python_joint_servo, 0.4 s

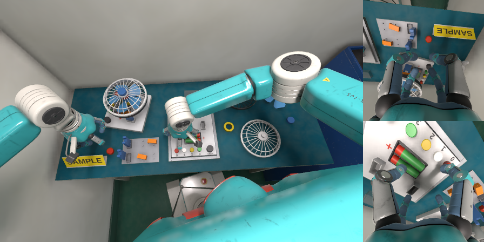R joints 72 8 -87 81 70 -76 19, 363 49 64, 2 0 -100, 32 95 0, 87, tips 0 -50 123, 50 0 123, 0 50 124, -50 0 123. L joints 51 70 -56 115 80 -86 1, 401 322 181, 0 0 -100, -60 80 0, 35, tips 0 25 123, 24 0 124, 0 -24 123, -24 0 124. Torso joints 518. Base. Camera 168 91 694, 37 -9 -93, -29 -96 -2
right.servo_j([1.263, 0.133, -1.515, 1.419, 1.223, -1.330, 0.331])
right.gripper.move(0.087)
right.move_thumb(0.000, -0.050, 0.123)
right.move_index(0.050, 0.000, 0.123)
right.move_middle(0.000, 0.050, 0.124)
right.move_ring(-0.050, 0.000, 0.123)
left.servo_j([0.894, 1.223, -0.977, 2.015, 1.390, -1.507, 0.022])
left.gripper.move(0.035)
left.move_thumb(0.000, 0.025, 0.123)
left.move_index(0.024, 0.000, 0.124)
left.move_middle(0.000, -0.024, 0.123)
left.move_ring(-0.024, 0.000, 0.124)
torso.move(0.518)
base.move(0.000, 0.000, 0.000)

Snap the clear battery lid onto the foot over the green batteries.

right.servo_j([1.193, 0.166, -1.422, 1.377, 1.156, -1.385, 0.979])
right.gripper.move(0.089)
right.move_thumb(0.000, -0.051, 0.123)
right.move_index(0.051, 0.000, 0.123)
right.move_middle(0.000, 0.051, 0.123)
right.move_ring(-0.051, 0.000, 0.123)
left.servo_j([0.894, 1.222, -0.978, 2.014, 1.388, -1.506, 0.021])
left.move_thumb(0.000, 0.025, 0.124)
base.move(0.000, 0.000, 0.001)
